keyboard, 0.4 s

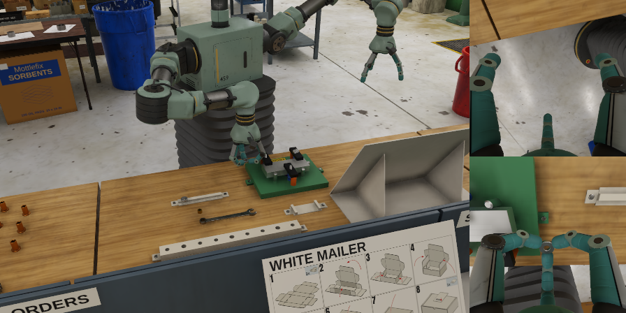R 14 714 1139, -1 100 0, -96 -1 27, 17, tips 0 -18 132, 14 7 133, -15 8 132. L 527 554 1491, 0 100 0, -83 0 -56, 142, tips 0 82 147, 71 -41 147, -71 -41 147. Base. Camera 788, -2 52 86, 100 3 0

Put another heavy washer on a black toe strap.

R> d45 r10 w32 x15
